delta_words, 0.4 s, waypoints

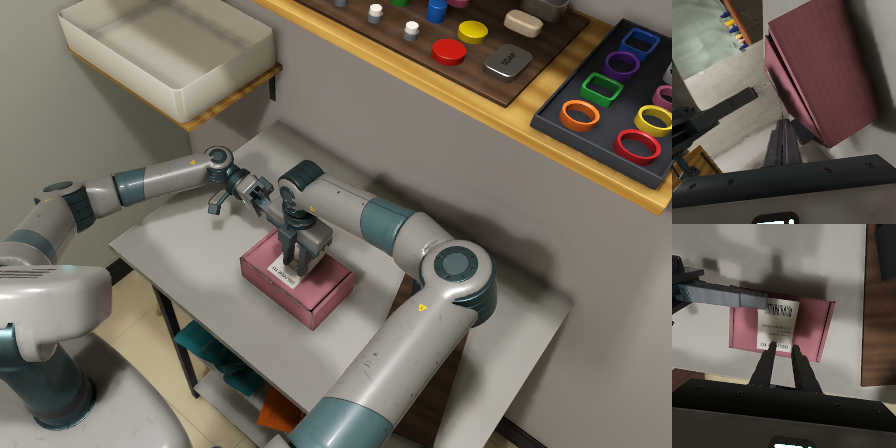R -30 1005 681, -6 100 4, 77 7 -63, 28. L -23 1032 777, 76 19 -62, 8 92 38, 0. Base. Camera 1142, 4 78 62, 100 -6 0

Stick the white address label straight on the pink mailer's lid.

R left 9 down 33 away 24 tipnear 2 tipright 3 L right 1 down 15 near 1 tipaway 0 B500500500
